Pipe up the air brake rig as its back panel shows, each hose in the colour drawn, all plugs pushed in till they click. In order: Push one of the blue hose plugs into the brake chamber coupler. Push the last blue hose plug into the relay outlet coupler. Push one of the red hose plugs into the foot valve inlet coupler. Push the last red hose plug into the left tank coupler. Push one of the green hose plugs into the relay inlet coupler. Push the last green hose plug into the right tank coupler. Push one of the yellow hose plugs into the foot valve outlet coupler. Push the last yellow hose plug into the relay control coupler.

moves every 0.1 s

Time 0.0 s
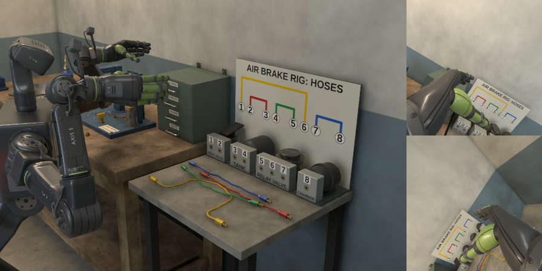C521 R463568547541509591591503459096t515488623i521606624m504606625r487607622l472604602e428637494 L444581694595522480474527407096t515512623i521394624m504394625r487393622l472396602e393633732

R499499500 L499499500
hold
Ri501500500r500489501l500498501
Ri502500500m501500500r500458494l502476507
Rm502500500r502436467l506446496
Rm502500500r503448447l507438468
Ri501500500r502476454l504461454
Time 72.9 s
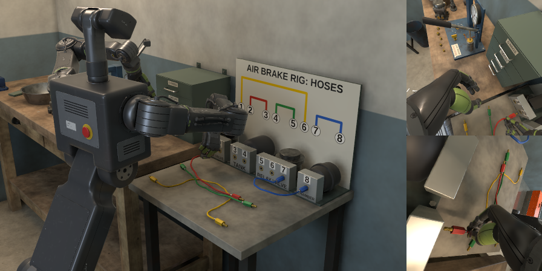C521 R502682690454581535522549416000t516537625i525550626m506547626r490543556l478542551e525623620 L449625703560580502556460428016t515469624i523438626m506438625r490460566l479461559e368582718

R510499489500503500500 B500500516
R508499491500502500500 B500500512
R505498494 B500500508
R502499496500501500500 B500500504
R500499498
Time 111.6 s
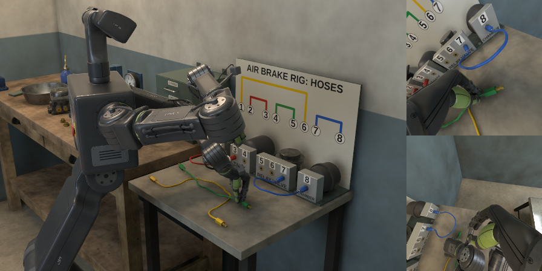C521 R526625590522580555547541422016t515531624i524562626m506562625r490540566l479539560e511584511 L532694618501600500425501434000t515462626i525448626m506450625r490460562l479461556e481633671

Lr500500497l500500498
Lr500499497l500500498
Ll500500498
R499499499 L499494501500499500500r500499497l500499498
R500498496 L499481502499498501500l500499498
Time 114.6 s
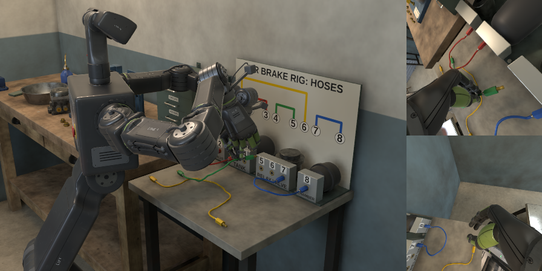C521 R534619566522580555547541422016t515531624i524562626m506562625r490540566l479539560e495591490 L533668646517587454564455438000t515462626i525447627m506449626r489457556l478458551e478605693

L504521502494483497500
L503527499495484497500
L502527499496487498500
L502523500497491498500
L501516501499494499500
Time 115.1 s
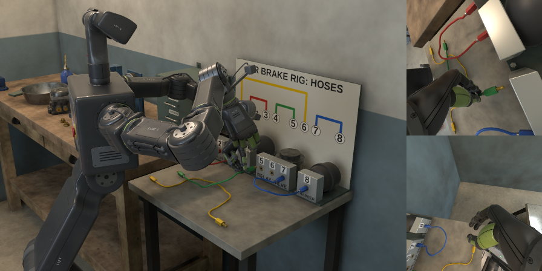C521 R534619566522580555547541422016t515531624i524562626m506562625r490540566l479539560e495591490 L536681646533582453576448461000t515462626i525447627m506449626r489457556l478458551e476614696

L500510501499497499500
hold
L498500501500500500500
hold
hold
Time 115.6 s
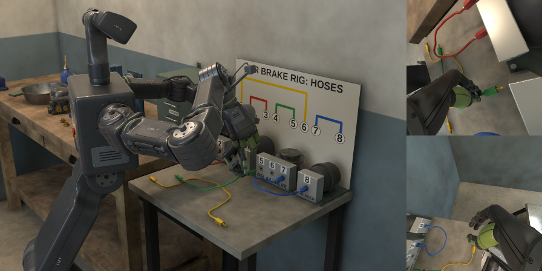C521 R534619566522580555547541422016t515531624i524562626m506562625r490540566l479539560e495591490 L536684646534582454576447463000t515462626i525447627m506449626r489457556l478458551e475616696

L499499500
hold
hold
hold
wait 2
R499499502
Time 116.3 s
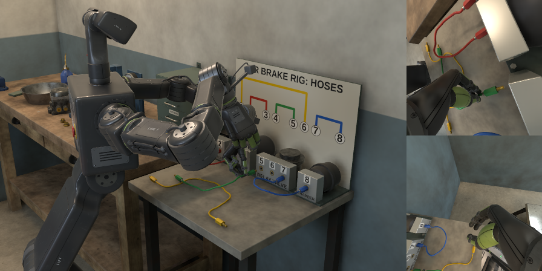C521 R534619566522580555547541422016t515531624i524562626m506562625r490540566l479539560e495591490 L536684646534582454576447463000t515462626i525447627m506449626r489457556l478458551e475616695

hold
hold
hold
L500498502501502498500
L501498503502504497500
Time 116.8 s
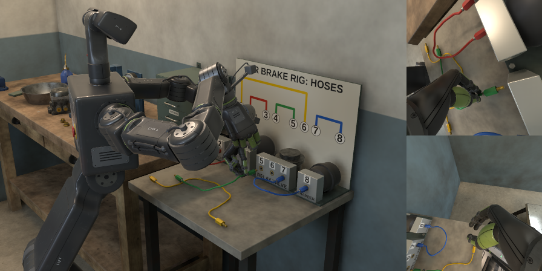C521 R534619567522580555547541422016t515531624i524562626m506562625r490540566l479539560e495591490 L537683647535582454575446461000t515462626i525447627m506449626r489457556l478458551e475616696

L502497503503505497500
L502498502503505497500
L501498502
L500498502501501499500
R498498501
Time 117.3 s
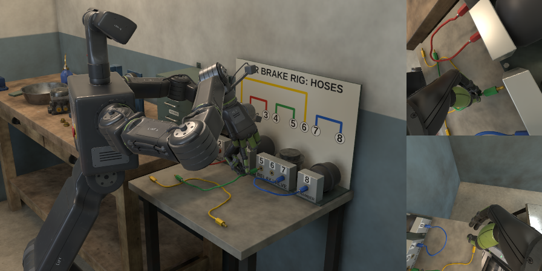C521 R534619567522580555547541422016t515531624i524562626m506562625r490540566l479539560e495591490 L538683648535582455571445455000t515462626i525447627m506449626r489457556l478458551e476615695

hold
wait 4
L501499502500501499500
L502499503
L502499503
L502499503
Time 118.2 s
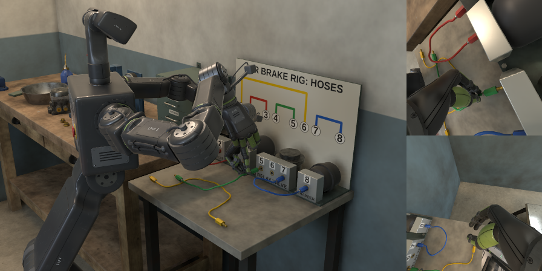C521 R534619567522580555547541422016t515531624i524562626m506562625r490540566l479539560e495591490 L539683648535582455570445454000t515462626i525447627m506449626r489457556l478458551e476615695

L503499504
L503499504
L502499504
L502499504
L503498505
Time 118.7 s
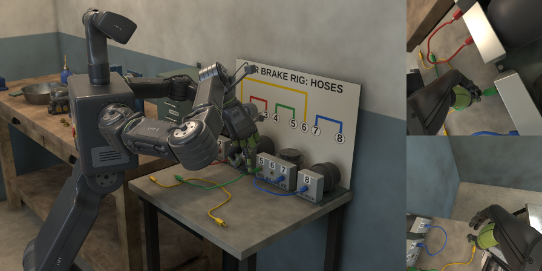C521 R534619567522580555547541422016t515531624i524562626m506562625r490540566l479539560e495591490 L541683650535582455570445454000t515462626i525447627m506450626r489457556l478458551e476615694

L504498506500500500500
L505499507
L506499508
L505499507
L504498508
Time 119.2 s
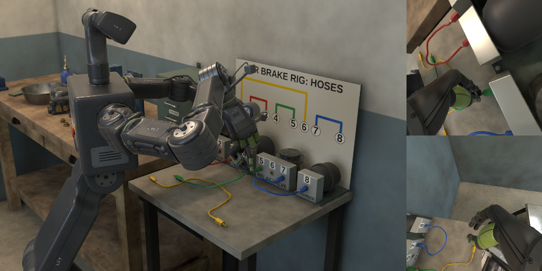C521 R534619567522580555547541422016t515531624i524562626m506562625r490540566l479539560e495591490 L543683651534582454570445454000t515461626i525447627m506450626r489457556l478458551e477615693

L505498509
L507498510
L508498511
L508498512i491529485
L509499514
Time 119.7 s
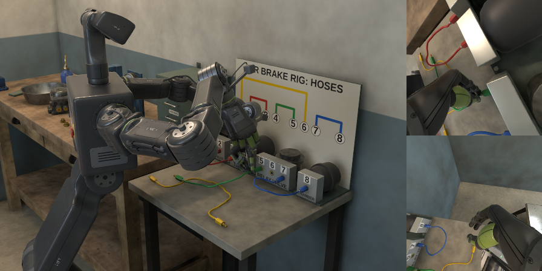C521 R533619566523580555547541422016t515531624i524562626m506562625r490540566l479539560e496591490 L543683652533582453570446453000t514461626i524447627m506450626r489457556l478458551e478615692

L510499515
L510498514
L510497515
L511498517
L512498517
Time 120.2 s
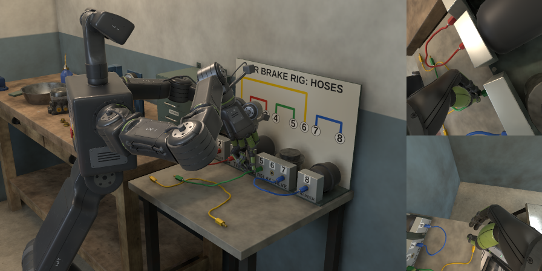C521 R533618566523580555547541422016t515531624i524562626m506562625r490540566l479539560e496591490 L545683653532582453570446453000t514461626i524447627m506450626r489457556l478458551e478615691

L511498517
hold
hold
L506498513t508447467
L502498509t506459478i495521490m499515489r500501502l500501501
L500498507t502485492i498505496m500500496r501502507l501501503
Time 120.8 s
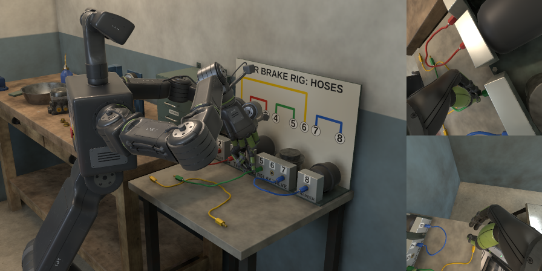C521 R533618566523580555547541422016t515531624i524562626m506562625r490540566l479539560e496591491 L544683653533582453570445453000t514461626i524447627m506450626r489457556l478458551e478615692

L499498505t501505498i500493499m501489500r501502506l501502507
L499496507t501508498i501491498m501488500r500501504l501501505
L498493509t501509499m501487502r500500502
L491486507i500495500m500494501r500500502l500500502
L485477508t500502500i500500501m500499500r500500502
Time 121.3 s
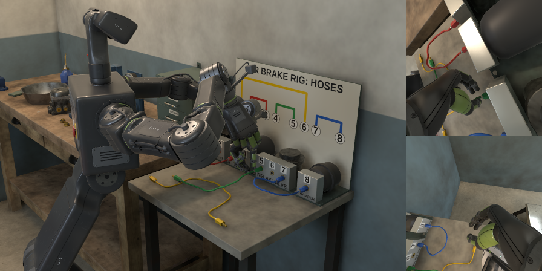C521 R534619567522581555547541422016t515531624i524562626m506562625r490540566l479539560e496591490 L544682655535582455570445454016t515468624i524437625m506437625r490460563l479460557e476613696

L479468511502503498500t500500501m500502500r500500502l500500502
L474463513505505497500t500499501r500500502
L470462513508507495500r500500502
R499499501 L468463511510510494500l500501501
L468464510511511493500
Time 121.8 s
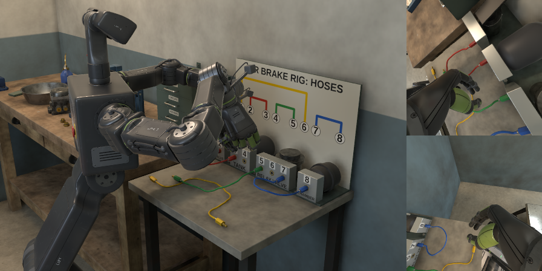C521 R534619567522580555547541422016t515531624i524562626m506562625r490540566l479539560e495591490 L529662662536584460560446441016t515469625i524438626m506438625r490460566l478460559e466602709

L468465510511511492500
L468465509510511492500
L468465509509510492500l501500500e475478517
L467466510510510491500e473478516
L467467510509511491500e471481515
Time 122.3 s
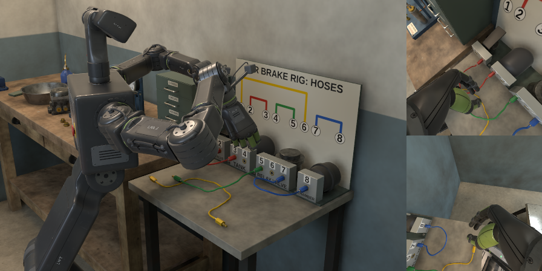C521 R534618567522580555547541422016t515531624i524562626m506562625r490540566l479539560e495591490 L514645667543584468540450423016t515469625i524438626m506438625r490460566l479461560e452589719

L467467510509511491500
L468466510508510490500
L473472508507508491500
L479478506505507493500
L486486504503505496500
